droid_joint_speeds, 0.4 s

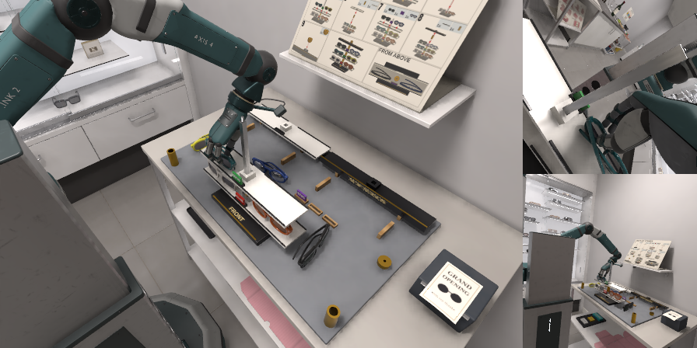R joints 99 49 79 93 158, -17 -454 188, 24 6 -97, -14 99 2, 13, tips 15 32 125, 21 61 125, 4 61 126. Torso joints 719. Base. Camera -536 -162 712, 55 -44 -71, -65 -76 -3

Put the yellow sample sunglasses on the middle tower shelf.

[0.00, -0.04, 0.02, 0.03, 0.00, 0.86, 0.000, 0.004, 0.000, 0.000, 0.000, 0.000, 0.000, 0.000, 0.000, 0.000, 0.000, 0.000, 0.000]
